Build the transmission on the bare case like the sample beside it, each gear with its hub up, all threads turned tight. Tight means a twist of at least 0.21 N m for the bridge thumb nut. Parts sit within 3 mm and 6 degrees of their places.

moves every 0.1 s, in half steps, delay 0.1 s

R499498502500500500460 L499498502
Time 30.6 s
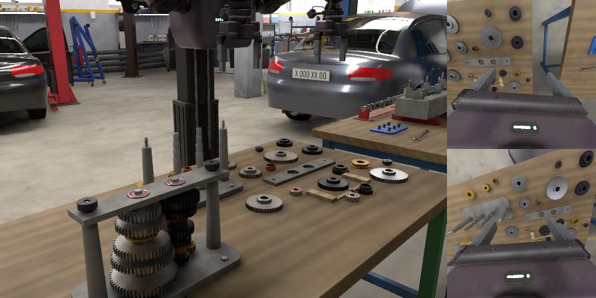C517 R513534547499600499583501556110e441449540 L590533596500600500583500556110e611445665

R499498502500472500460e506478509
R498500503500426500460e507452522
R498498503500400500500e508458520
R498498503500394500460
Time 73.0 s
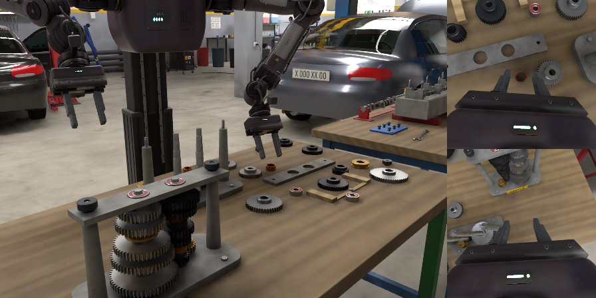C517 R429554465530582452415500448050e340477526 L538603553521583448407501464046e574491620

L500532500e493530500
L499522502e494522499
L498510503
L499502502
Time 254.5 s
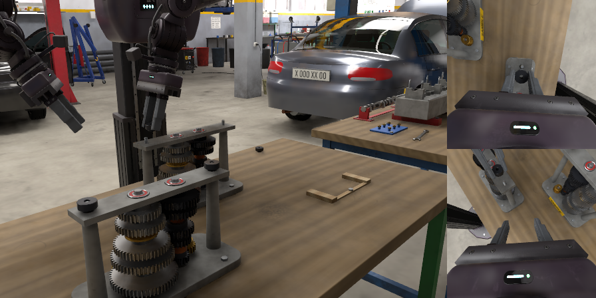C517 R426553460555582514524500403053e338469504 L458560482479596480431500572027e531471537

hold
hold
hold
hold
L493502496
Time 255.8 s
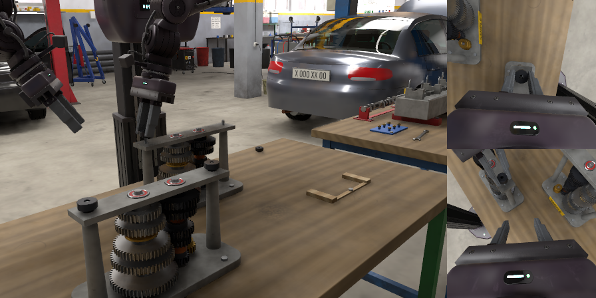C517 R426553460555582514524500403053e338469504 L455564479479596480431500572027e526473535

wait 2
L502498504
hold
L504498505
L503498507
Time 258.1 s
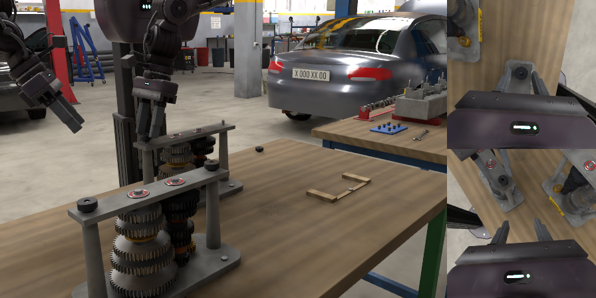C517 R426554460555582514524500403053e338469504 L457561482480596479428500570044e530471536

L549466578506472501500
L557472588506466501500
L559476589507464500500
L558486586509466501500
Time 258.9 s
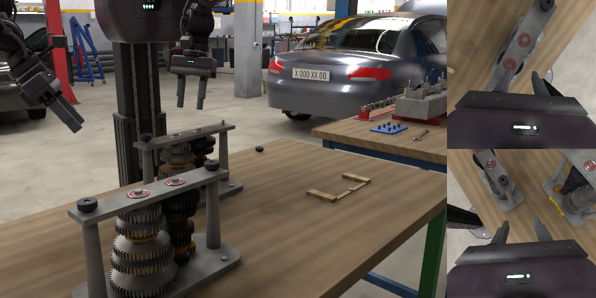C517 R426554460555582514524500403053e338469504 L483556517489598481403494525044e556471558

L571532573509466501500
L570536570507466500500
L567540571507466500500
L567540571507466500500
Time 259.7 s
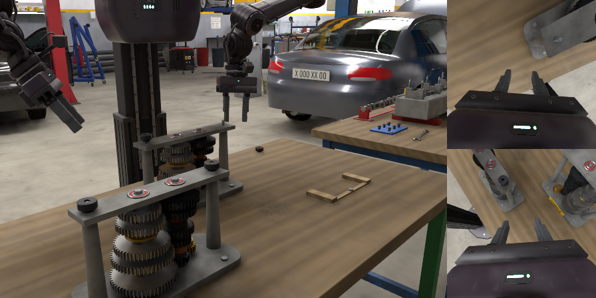C517 R426553460555582514524500403053e338470504 L511572546496599488404493474044e571477591

L555542580507468500500
L547542584506468501500
L541542587504470500500
L533544592505472499500
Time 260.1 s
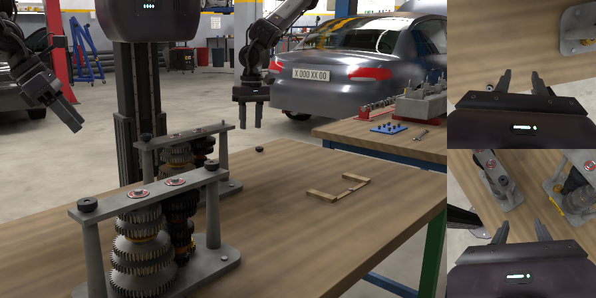C517 R426554460555582514524500403053e339469504 L523582564498600493413495451044e571477614

L528544594505474499500
L523542593504474500500
L519542593504474500500
L516542594504476500500
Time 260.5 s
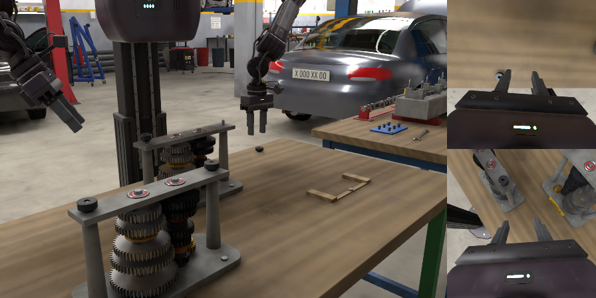C517 R426553461555582514524500403053e339469504 L529591585500600497425498433044e565475635

L516540591504478500500
L512532573503482499500
L510522550503486499500
L505510526
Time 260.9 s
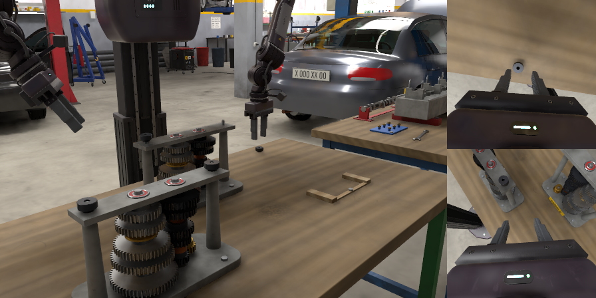C517 R426553461555582514524500403053e339469503 L533600603500600500438500422044e560472645

hold
hold
hold
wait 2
L496500500
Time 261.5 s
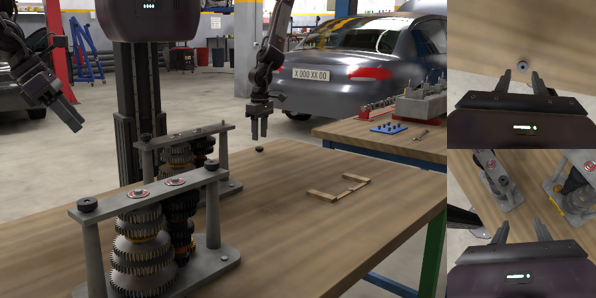C517 R426553461555582514524500403053e339469503 L533600604500600500438500422044e560471646

hold
L497500501
hold
hold
L503516499
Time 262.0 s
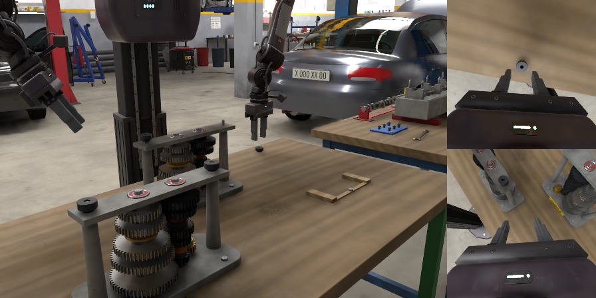C517 R426553460555582514524500403053e339469503 L532600604500600500438500422044e560472645

L504532498
L502540497
L501540498e511530469
L499532502
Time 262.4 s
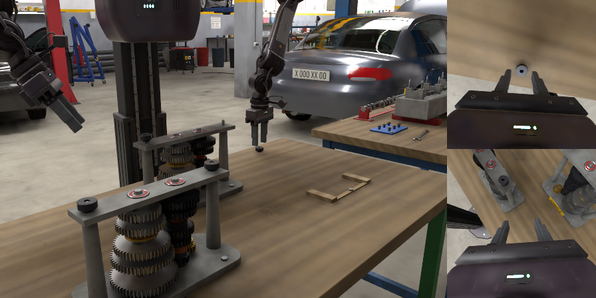C517 R426553461555582514524500403053e339469503 L533606603500600500438500422044e563476639

L498522503
L500510500
hold
L499500502
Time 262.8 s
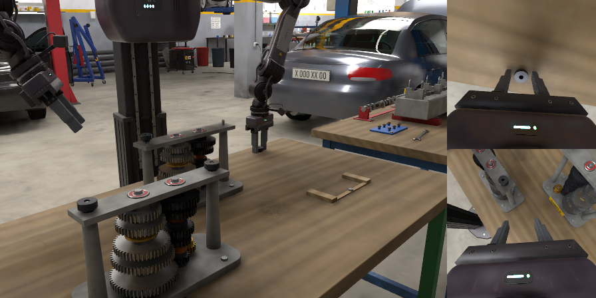C517 R426553461555582514524500403053e339469503 L533612603500600500438500422044e564480636

hold
R499498502500500500491 L499500502500500500460
L499500502500500500460
L499498502500500500460
hold
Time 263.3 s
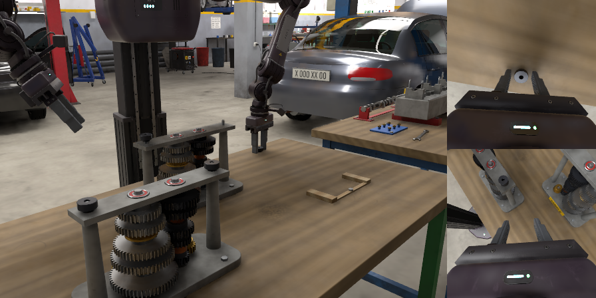C517 R426553461555582514524500403044e339469503 L533612603500600501438500422037e564480636

L500500500500500500463
hold
R502500504499498502500 L500496500
R514500511496496507500 L500474496498498499500
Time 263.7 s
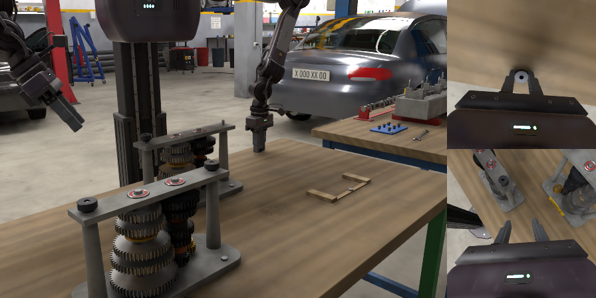C517 R426553461555582514524500403044e339469503 L533612603500600501438501422027e564480636

R527500521493492515500 L500448488498496499500
R540502531492488521500 L502434466500490500500
R549502534489486526500 L503430441500482500500
R553504536488486528500 L502432427500478500500
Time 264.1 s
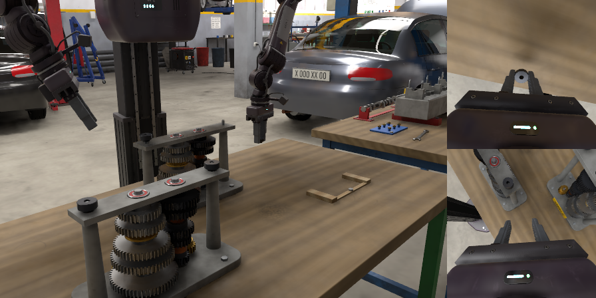C517 R434554467540591512533498406044e345472496 L533598595500600500445500417027e562474641

R553502536487486530500 L501436421502476501500
R551500535487484530500 L493438419502472501500
R551500535488484528500e594510433 L484442418500470500500
R552500538489486526500e609494435 L472448418500468500500
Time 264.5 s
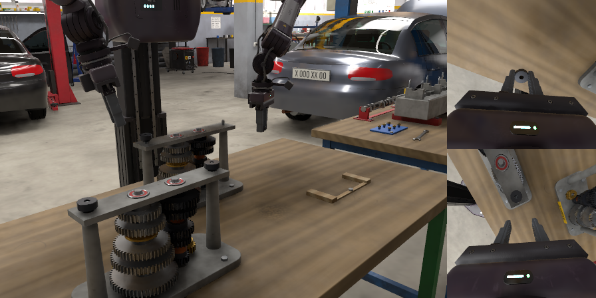C517 R445554473521598507543497410044e356475485 L532586579500600500460500408027e565476635

R547500538489486526500e617478442 L463452417500466500500
R536498529491488523500e605474458 L457458420501464498500
R525498520495492516500e576474474 L450462424500462500500
R510500511498496508500 L446466426500462500500e505506379
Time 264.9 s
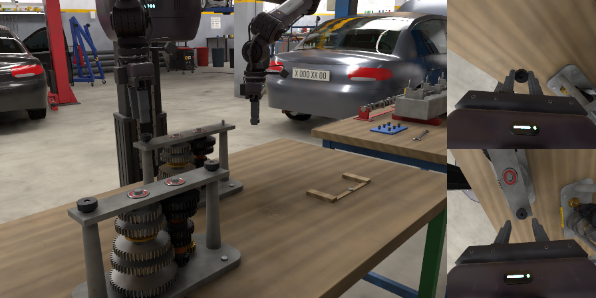C517 R455554480502600501552499415044e379471473 L524575560500600500485500401027e570481615

L444466427500464500500e495484371
R496498502 L444466427500464500500e487460371
L445468428500462500500e475448375
L448468427500462500500e467444387
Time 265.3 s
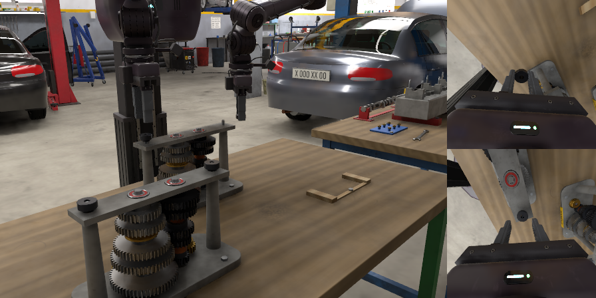C517 R455555480500600500553500415044e385469471 L511567541500600500517500401027e568475580

L448468427499464502500e455438396
L447468429500466500500e453450411
L451470434500468500500e453464427
L463484452499476502500e459468448
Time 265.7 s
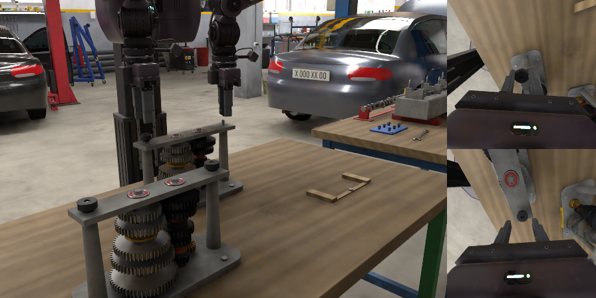C517 R455555480500600500553500415044e384470472 L501562527500600500539500408027e560466564

L477498472499484502500
L492504490
L500502500
hold
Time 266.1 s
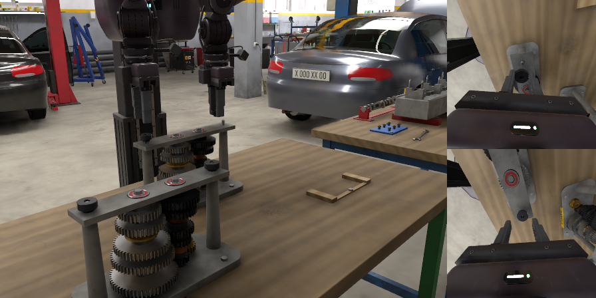C517 R455555480500600500553500415044e384469471 L497561521499600500549500413027e554462556

hold
hold
hold
L500498504
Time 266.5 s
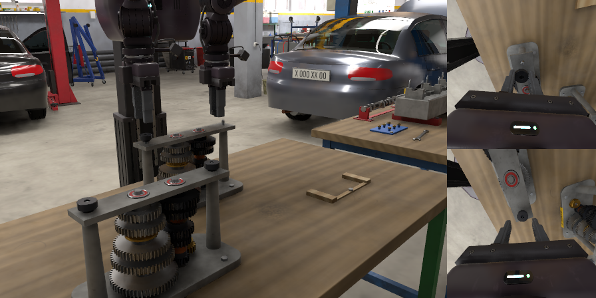C517 R455555480500600500553500415044e384469471 L497561521499600500548500413027e554462556

hold
hold
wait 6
R502516501 L509502508
R504532500e511500497 L516506512
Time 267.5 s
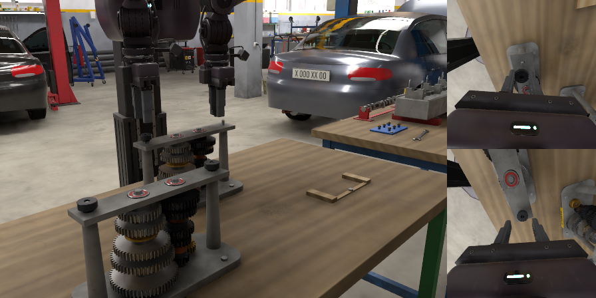C517 R455555480500600500553500415044e385469471 L497561521499600500548500413027e555462557

R503536502e516488496 L518508513
R503534502e516490496 L517506510
R501530503e514504497 L510506506
R499524502500496500500e510508499 L502508504
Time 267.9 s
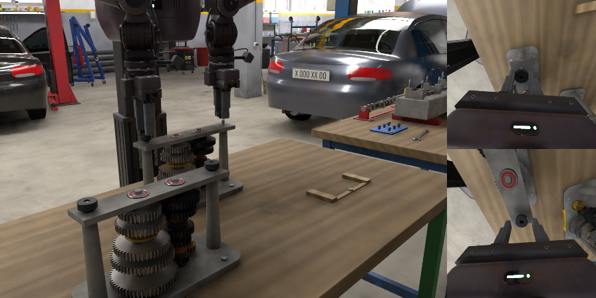C517 R456563480500600500553500415044e388468471 L501563523499600500548500413027e557463559

R499514502500476500500e507500497 L499510502
R499504502499460497500 L499508502
R499498502498470499500
L498500503
